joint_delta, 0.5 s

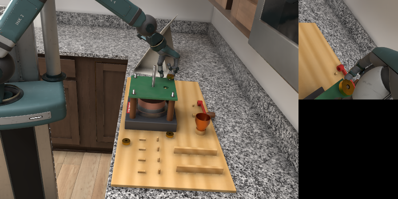R joints -93 27 97 19 0, 13 616 1093, 0 0 -100, -5 100 0, 22, tips 16 23 124, 16 75 126, 7 44 74. Torso joints 700. Base. Camera 980 179 1556, -82 31 -49, 31 95 8

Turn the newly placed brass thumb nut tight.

R509529453516501498t500500500i499495499m500500500 B500500499
